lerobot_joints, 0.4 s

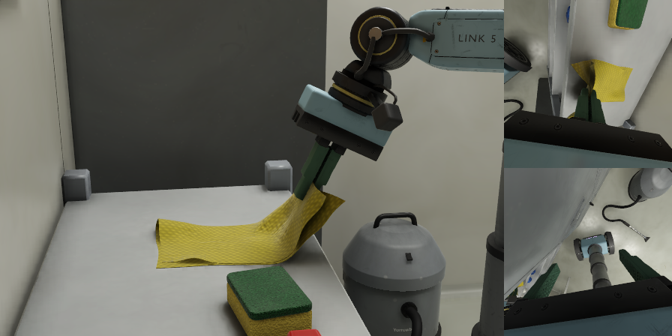R joints 87 13 -78 106 -90 102 -87, 357 12 1293, 0 0 -100, 0 -100 0, 110. L joints -52 18 37 130 25 -67 123, 146 509 1034, 31 31 -90, 65 62 44, 2. Torso joints 552. Camera -294 1190 1314, 59 -76 -29, -79 -61 -1
{"right_j1.pos": 87.3, "right_j2.pos": 12.6, "right_j3.pos": -78.2, "right_j4.pos": 105.5, "right_j5.pos": -89.6, "right_j6.pos": 101.5, "right_j7.pos": -87.3, "right_grip.pos": 100, "left_j1.pos": -52.3, "left_j2.pos": 18.4, "left_j3.pos": 37.4, "left_j4.pos": 130.4, "left_j5.pos": 25.3, "left_j6.pos": -67.1, "left_j7.pos": 122.7, "left_grip.pos": 2, "t1.pos": 552.1}

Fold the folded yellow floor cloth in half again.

{"right_j1.pos": 87.2, "right_j2.pos": 12.7, "right_j3.pos": -78.2, "right_j4.pos": 105.5, "right_j5.pos": -89.6, "right_j6.pos": 101.5, "right_j7.pos": -87.4, "right_grip.pos": 100, "left_j1.pos": -45.4, "left_j2.pos": 32.6, "left_j3.pos": 40.4, "left_j4.pos": 122.4, "left_j5.pos": 42.5, "left_j6.pos": -84.5, "left_j7.pos": 122.5, "left_grip.pos": 0, "t1.pos": 552.4}
